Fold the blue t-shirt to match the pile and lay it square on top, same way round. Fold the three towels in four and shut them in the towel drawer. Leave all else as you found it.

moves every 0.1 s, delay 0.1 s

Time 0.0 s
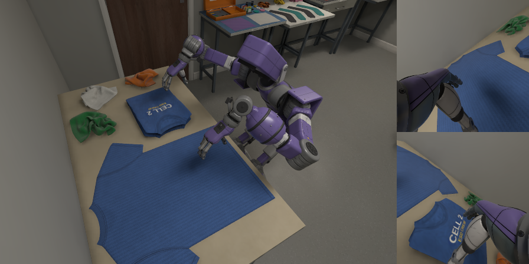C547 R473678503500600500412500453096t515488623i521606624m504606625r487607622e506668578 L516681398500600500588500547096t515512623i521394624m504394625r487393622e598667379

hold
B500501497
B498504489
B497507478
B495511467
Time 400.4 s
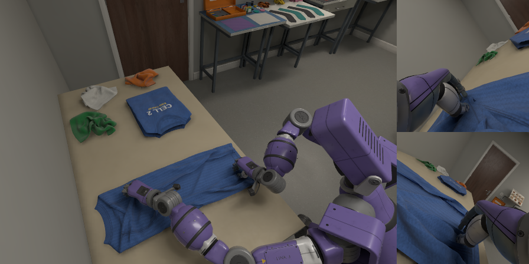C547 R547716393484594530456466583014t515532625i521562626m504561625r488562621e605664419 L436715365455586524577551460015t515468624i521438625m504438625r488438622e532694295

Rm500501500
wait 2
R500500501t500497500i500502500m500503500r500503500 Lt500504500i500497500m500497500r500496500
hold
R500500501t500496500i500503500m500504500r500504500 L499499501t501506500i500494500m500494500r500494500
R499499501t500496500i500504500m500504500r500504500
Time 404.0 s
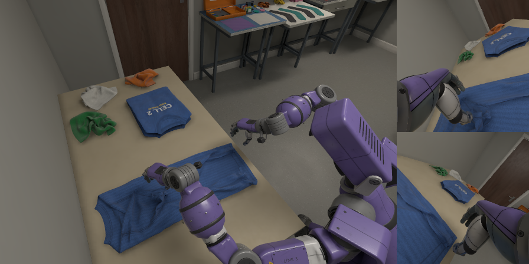C547 R549691423489599511430484570051t515514625i521580626m504580625r488580621e634652444 L467690365487599509578516440052t515487624i521420625m504420625r488420622e531678291

R509498530499499499500 L535501531
R509499530499498499500 L535500531499501498500
R509498530499498499500 L534500530499502498500m500501500
R509499529499498499500t500501500r500499500 L534500530
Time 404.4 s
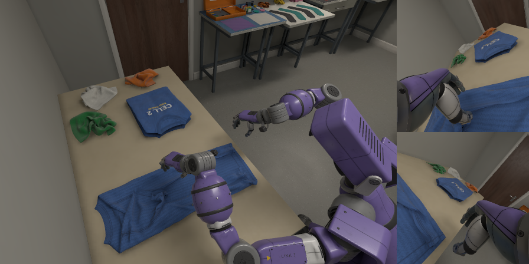C547 R553691435490599509429486569051t515514625i521579626m504579625r488580621e643654449 L482690378489599508578513438051t515486624i521420625m504420625r488420622e530678296

R509499530499498499500 L534500531499501499500
R509499530499499499500 L534500531499501499500t500499500r500501500e499497522
R509498531499499499500 L534500531499502498500e499493525
R508498529499498499500 L534499529499502498500
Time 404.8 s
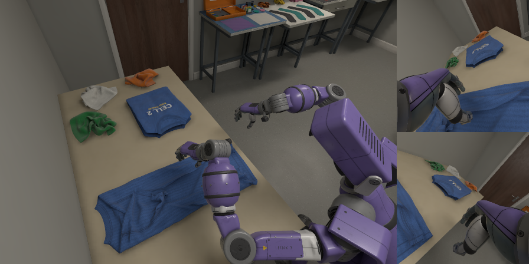C547 R557690447491599508427489567050t515514625i521579626m504579625r488579621e650656452 L496690390491599507577511437050t515486624i521420625m504421625r488420622e530678305

R507499525499498499500 L530500526
R506498521499499499500 L524499522499501499500
R505499516 L518500516
R504499511 L513500511
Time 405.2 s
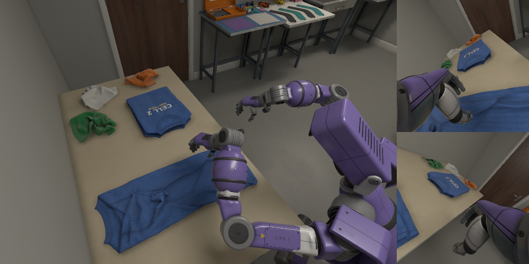C547 R560690458493600506425491565050t515514625i521579626m504579625r488579621e655658454 L508690401493600506575509435049t515485624i521420625m504421625r488421622e530677314

R502500506500499500500 L507501506
hold
hold
L500500500
